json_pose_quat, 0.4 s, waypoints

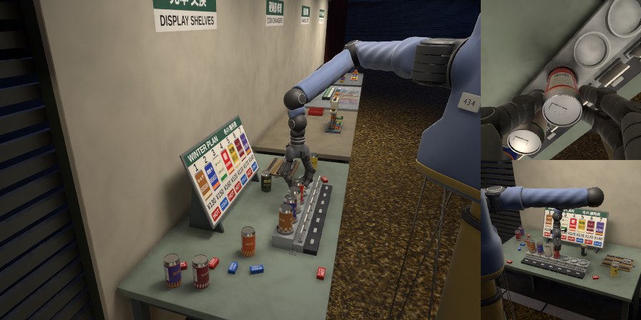R 316 -610 150, 0 10 -99, -100 1 0, 43, tips 0 -32 176, 15 33 178, -15 34 178. Base. Camera 997 533 797, -32 -87 -38, -94 35 -1
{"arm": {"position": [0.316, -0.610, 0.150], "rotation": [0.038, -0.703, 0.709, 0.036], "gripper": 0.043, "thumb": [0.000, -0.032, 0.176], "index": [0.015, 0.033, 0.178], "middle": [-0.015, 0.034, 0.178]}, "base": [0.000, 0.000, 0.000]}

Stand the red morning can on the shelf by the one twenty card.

{"arm": {"position": [0.316, -0.611, 0.147], "rotation": [0.038, -0.700, 0.713, 0.035], "gripper": 0.052, "thumb": [0.000, -0.037, 0.176], "index": [0.015, 0.038, 0.178], "middle": [-0.015, 0.039, 0.178]}, "base": [0.001, 0.000, 0.000]}
